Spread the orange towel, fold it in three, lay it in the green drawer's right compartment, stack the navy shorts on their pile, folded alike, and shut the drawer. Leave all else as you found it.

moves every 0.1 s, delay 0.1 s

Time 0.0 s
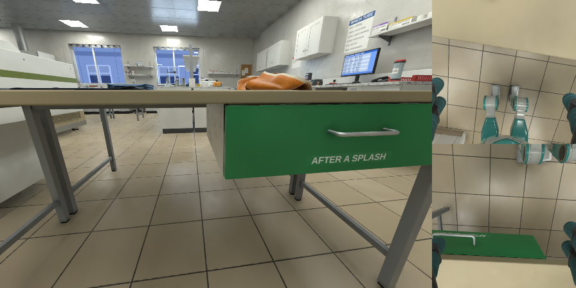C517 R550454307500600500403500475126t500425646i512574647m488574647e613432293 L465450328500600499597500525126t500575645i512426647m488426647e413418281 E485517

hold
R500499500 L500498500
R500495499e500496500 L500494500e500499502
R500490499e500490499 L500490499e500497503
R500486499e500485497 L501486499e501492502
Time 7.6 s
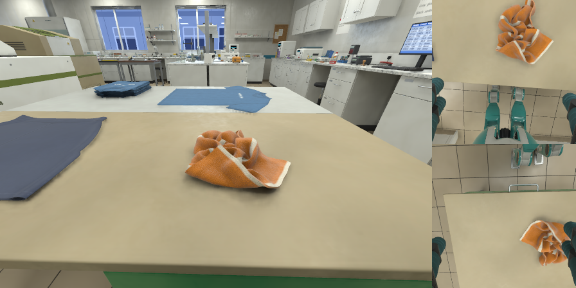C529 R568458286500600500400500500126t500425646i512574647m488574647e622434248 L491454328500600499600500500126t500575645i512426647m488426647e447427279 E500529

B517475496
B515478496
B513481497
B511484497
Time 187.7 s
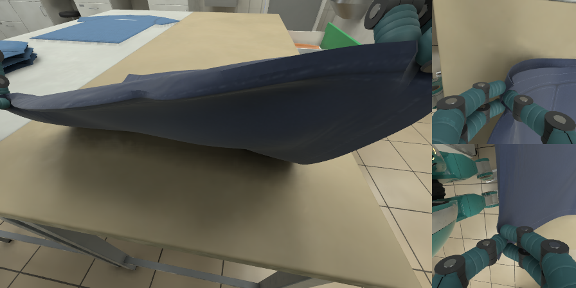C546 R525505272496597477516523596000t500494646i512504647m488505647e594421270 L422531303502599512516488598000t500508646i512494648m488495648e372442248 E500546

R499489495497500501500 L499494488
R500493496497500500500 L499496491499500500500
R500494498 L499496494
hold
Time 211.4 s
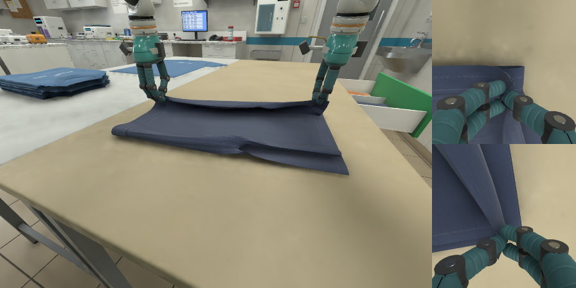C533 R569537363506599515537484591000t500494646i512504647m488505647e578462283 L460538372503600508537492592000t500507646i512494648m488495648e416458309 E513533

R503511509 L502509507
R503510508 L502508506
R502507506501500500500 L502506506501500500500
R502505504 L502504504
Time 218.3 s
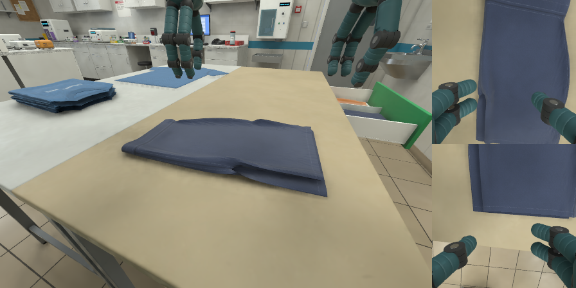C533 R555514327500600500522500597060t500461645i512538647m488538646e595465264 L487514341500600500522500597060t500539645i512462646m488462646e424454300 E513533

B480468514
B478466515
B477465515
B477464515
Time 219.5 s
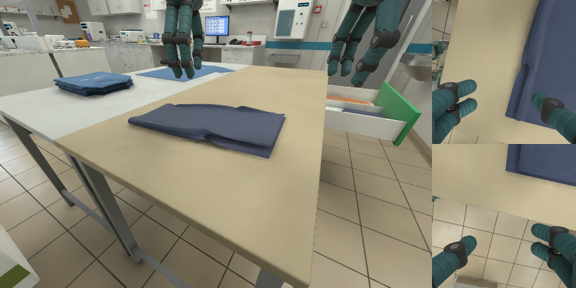C533 R555514327500600501522499598060t500461645i512538647m488538646e594465264 L487513341500600500522500597060t500539645i512462646m488462646e424454301 E513533

B497494503
hold
B500498503
B500496506
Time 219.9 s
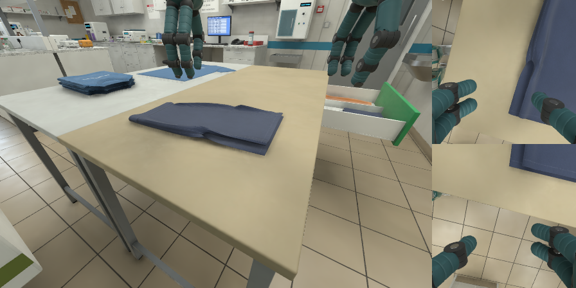C533 R555514327500600501522499598060t500461645i512538647m488538646e595465264 L487514341500600500522500597060t500539645i512462646m488462646e424454300 E513533

B501492510
B501489512
B501486515
B502484519
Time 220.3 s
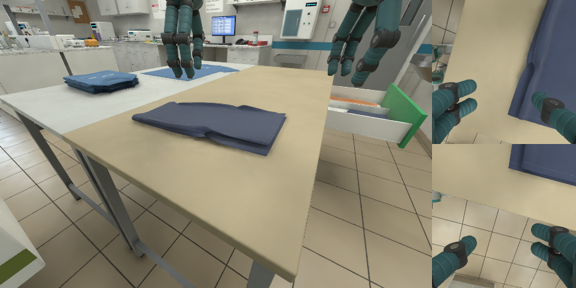C533 R555514327500600501522499597060t500461645i512538647m488538646e595465264 L487513341500600500522500597060t500539645i512462646m488462646e424454300 E513533

B502482522
B502480524
B503478527
B503475530
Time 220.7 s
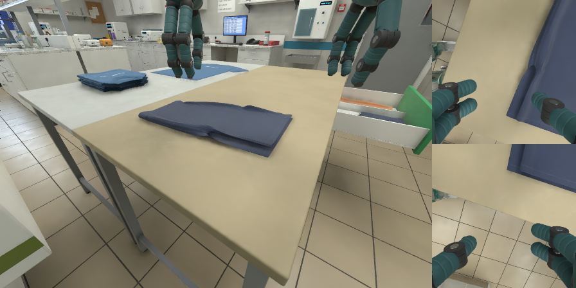C533 R555514327500600501522499598060t500461645i512538647m488538646e595465265 L487514341500600500522500597060t500539645i512462646m488462646e424454299 E513533

B503473532
B504471534
B504470536
B504468538
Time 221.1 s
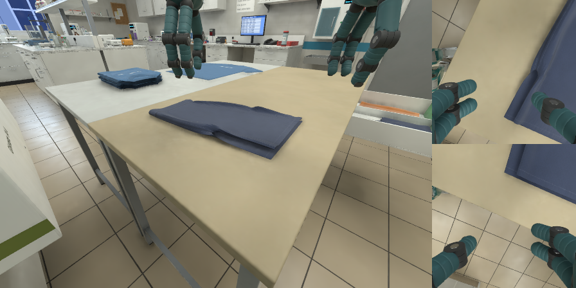C533 R555514327500600501522499597060t500461645i512538647m488538646e595465265 L487513341500600500522500597060t500539645i512462646m488462646e424454299 E513533

B505466540
B505465542
B505465543
B505463545
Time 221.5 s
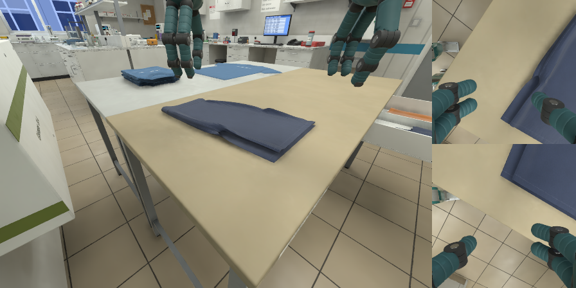C533 R555514327500600501522499598060t500461645i512538647m488538646e594465264 L487513341500600500522500597060t500539645i512462646m488462646e424454300 E513533

B505462546
B505461546
B506460547
B506461548
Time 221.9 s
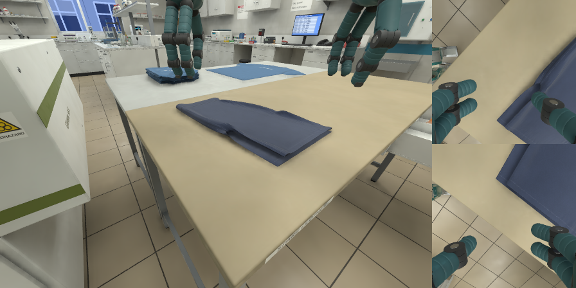C533 R555514327500600501522499598060t500461645i512538647m488538646e595465264 L487513341500600500522500597060t500539645i512462646m488462646e424454300 E513533

B506461548
B505460548
B505460547
B505461546
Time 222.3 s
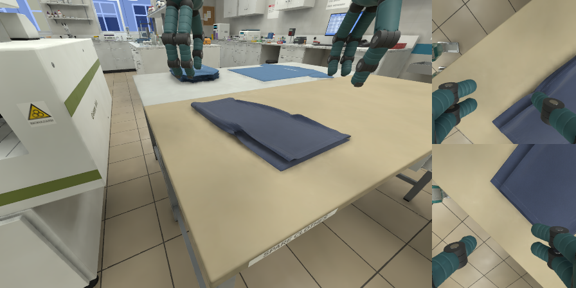C533 R555514327500600501522499598060t500461645i512538647m488538646e595465264 L487514341500600500522500597060t500539645i512462646m488462646e424454300 E513533

B506462546
B506463545
B505464544
B505465542
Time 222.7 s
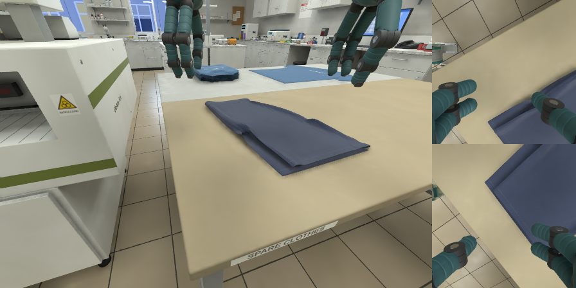C533 R555514327500600501522499598060t500461645i512538647m488538646e595465264 L487514341500600500522500597060t500539645i512462646m488462646e424454300 E513533

B505465542
B504467539
B504469538
B504471535
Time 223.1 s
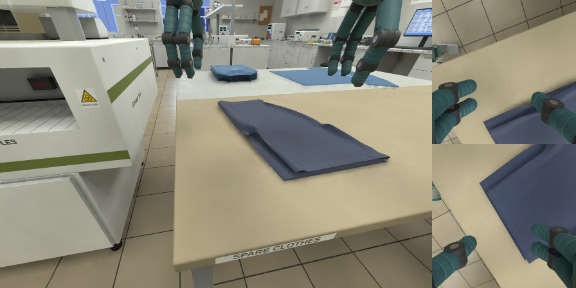C533 R555514327500600501522499598060t500461645i512538647m488538646e594465264 L487513341500600500522500597060t500539645i512462646m488462646e424454300 E513533

B503472533
B503474531
B503476529
B503478526
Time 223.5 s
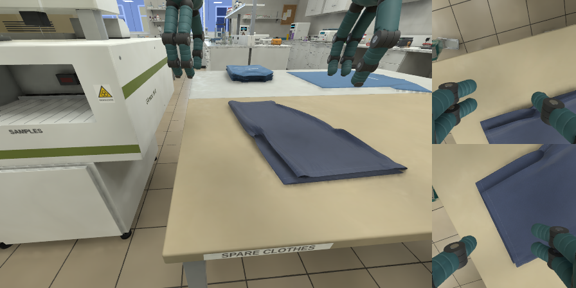C533 R555514327500600501522499598060t500461645i512538647m488538646e594465264 L487514341500600500522500597060t500539645i512462646m488462646e424454300 E513533

B502481523
B502483520
B502485517
B501488514
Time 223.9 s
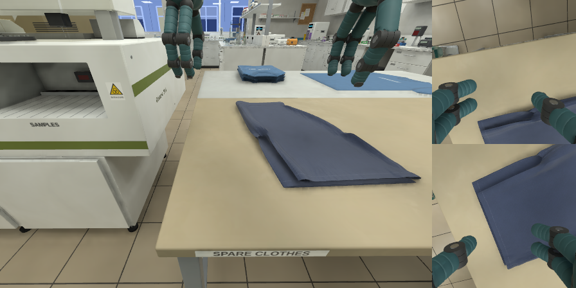C533 R555514327500600501522499598060t500461645i512538647m488538646e594465264 L487514341500600500522500597060t500539645i512462646m488462646e424454300 E513533

B501491511
B501494508
B500496505
hold
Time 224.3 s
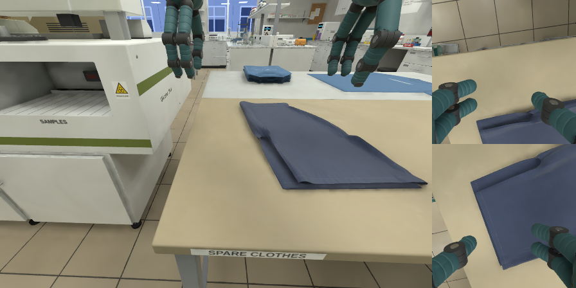C533 R555514327500600501522499598060t500461645i512538647m488538646e594465264 L487513341500600500522500597060t500539645i512462646m488462646e424454300 E513533

B501497502
B503493503
B505488505
R502501501 B507483507
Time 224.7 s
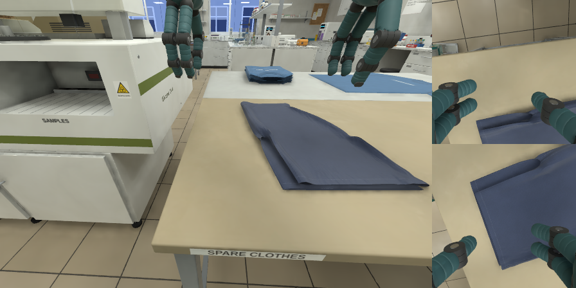C533 R555513327500600501522499597060t500461645i512538647m488538646e595465264 L487513341500600500522500597060t500539645i512462646m488462646e424454300 E513533

B509478509
B510474511
B511472512
B512469513
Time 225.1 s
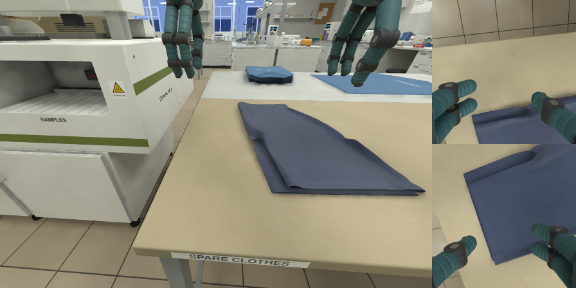C533 R555514327500600501522499597060t500461645i512538647m488538646e595465264 L487514341500600500522500597060t500539645i512462646m488462646e424454300 E513533

B513466514
B514465515
B515464515
B515463515
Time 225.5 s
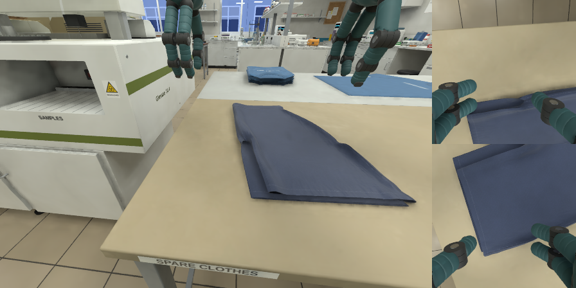C533 R555514327500600501522499598060t500461645i512538647m488538646e594465264 L487513341500600500522500597060t500539645i512462646m488462646e424454300 E513533

B515463516
B514465515
B513466515
B513468514
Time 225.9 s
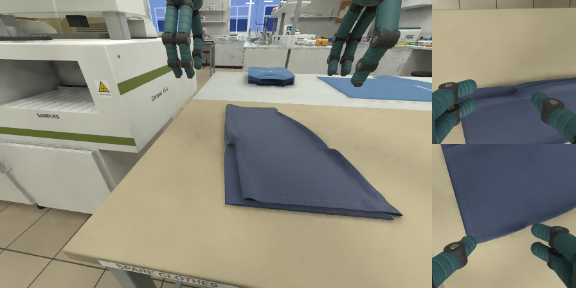C533 R555514327500600501522499598060t500461645i512538647m488538646e596465265 L487514341500600500522500597060t500539645i512462646m488462646e425454300 E513533

B512471512
B510474511
B509478509
B507481508
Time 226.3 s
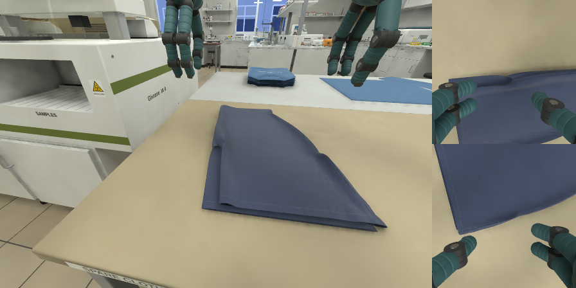C533 R555514327500600501522499598060t500461645i512538647m488538646e595465265 L487514341500600500522500597060t500539645i512462646m488462646e424454300 E513533

B505486506
B504491504
B502496502
hold
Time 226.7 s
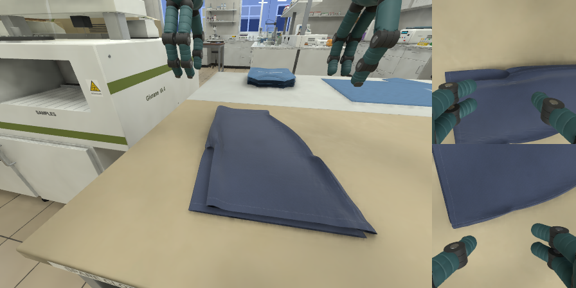C533 R555514327500600501522499598060t500461645i512538647m488538646e594465264 L487513341500600500522500597060t500539645i512462646m488462646e423454300 E513533

hold
hold
hold
hold
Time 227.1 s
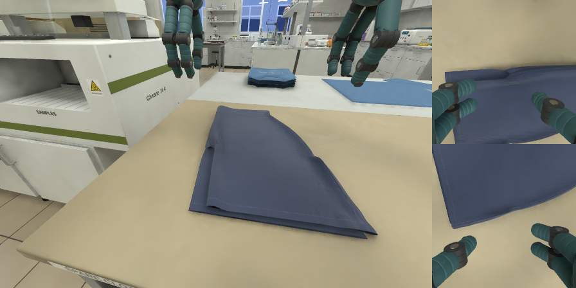C533 R555514327500600501522499598060t500461645i512538647m488538646e595465264 L487513341500600500522500597060t500539645i512462646m488462646e424454300 E513533

hold
hold
E496501
E480504
E459508
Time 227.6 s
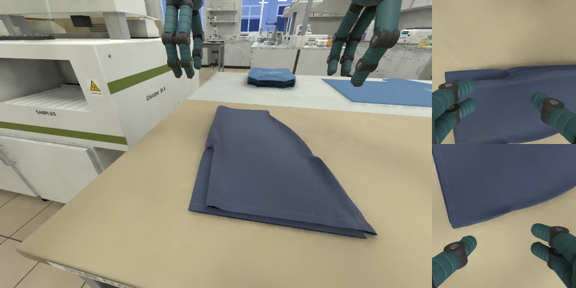C533 R554514327500600501522499598060t500461645i512538647m488538646e594465265 L487513341500600500522500598060t500539645i512462646m488462646e424454300 E513533

E447510
E456509
hold
hold
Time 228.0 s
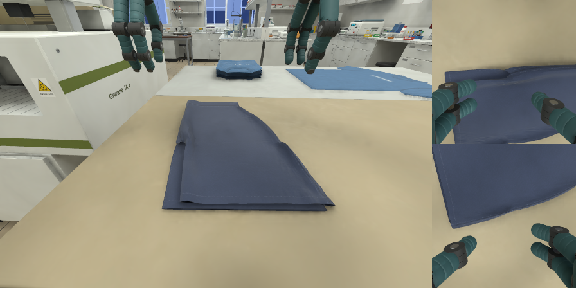C535 R536513336500600501504499600060t500461645i512538647m488538646e586464281 L467513337500600500504500600060t500539645i512462646m488462646e412453285 E502535

hold
hold
hold
hold
R499504501500492500500 L502504501
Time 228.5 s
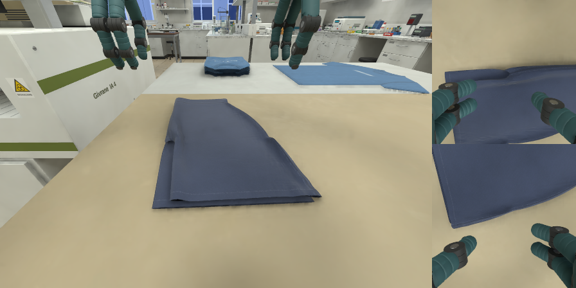C536 R532513337500600501500499600060t500461645i512538647m488538646e584464285 L463513336500600500500500600060t500539645i512462646m488462646e410453282 E500536

R498507502500484500500 L503507502
R498509502500481500500 L503509502
R498509502500481500500 L503509502
R498509502500481500500 L504509502500499500500
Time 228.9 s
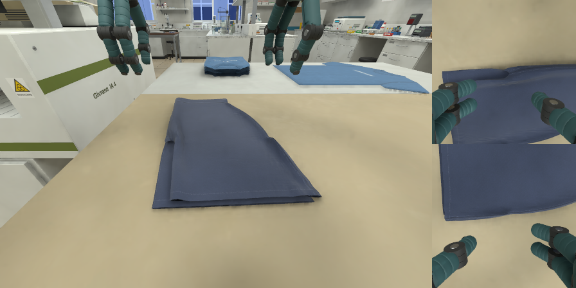C536 R531516338500600501478499597060t500461645i512538647m488538646e584465285 L464515337500600500500500600060t500539645i512462646m488462646e411454283 E500536

R498508502500481500500 L504508502
R498508503500481500500 L504508503
R498509503500481500500 L503508503
R498509502500481500500 L503509502
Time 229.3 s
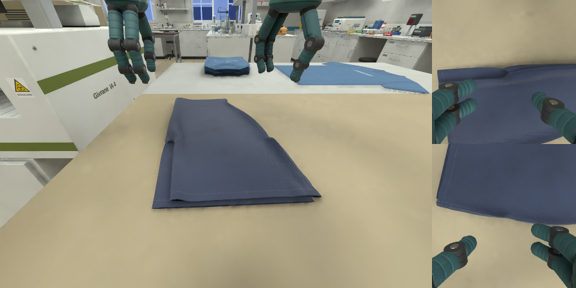C536 R530520339499600500448499585060t500461645i512538647m488538646e582468286 L466520338500600500499500600060t500539645i512462646m488462646e413457284 E500536

R498509502500481499500 L504509502
R498509502500481499500 L504509502
R498508502500481500500 L503508502500499500500
R499508502500481500500 L503508502
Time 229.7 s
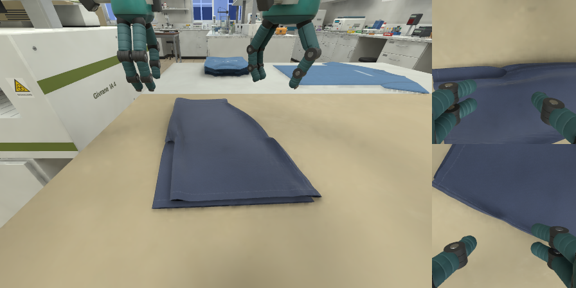C536 R529523340500600500428500569060t500461645i512538647m488538646e580469286 L467523338500600500499500600060t500539645i512462646m488462646e415459284 E500536

R498508503500481500500 L504508502
R498509503500481500500e496500501 L504509502
R498509502500481500500 L503509502
R498508502500481500500 L503509502
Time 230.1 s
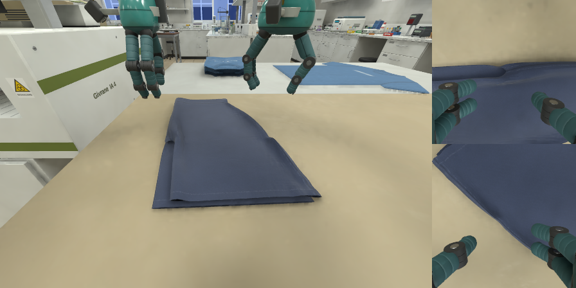C536 R528527341500600500409500542060t500461645i512538647m488538646e579470286 L469527339500600500498500600060t500539645i512462646m488462646e417461285 E500536

R498509502500481500500 L504509502
R498508503500481500500 L504508502500499499500
R498508502500481500500 L503508502
R498509502500481500500 L503508502
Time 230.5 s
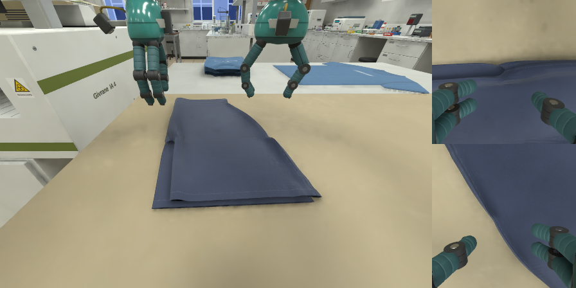C536 R527531342500600500402500518060t500461645i512538647m488538646e577472287 L470531340500600500497500600060t500539645i512462646m488462646e418463286 E500536

R499509502500481500500 L504508502
R499509502500481500500 L504509502
R498508502500481500500 L503509502
R498508502500481500500 L503509502500499500500
